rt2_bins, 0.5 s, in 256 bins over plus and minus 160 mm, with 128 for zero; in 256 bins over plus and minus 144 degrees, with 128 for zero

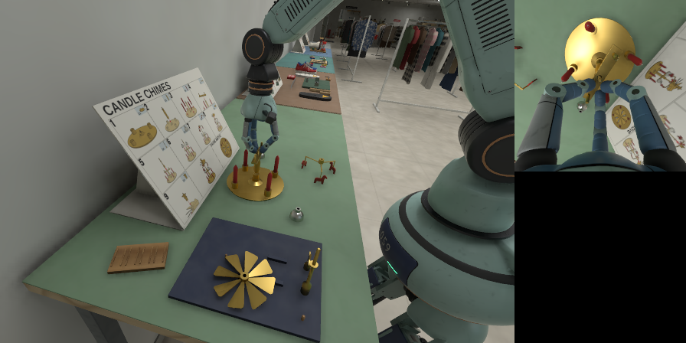R 412 -208 110, -2 5 -100, 97 -24 -3, 8, tips 0 -17 145, 8 5 145, -8 5 145. Base. Camera 440 390 423, -5 -84 -55, -100 1 8

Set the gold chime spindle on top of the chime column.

0 128 128 128 128 128 128 197 128 126 129 131 130 128 125 130 129 128 128 128
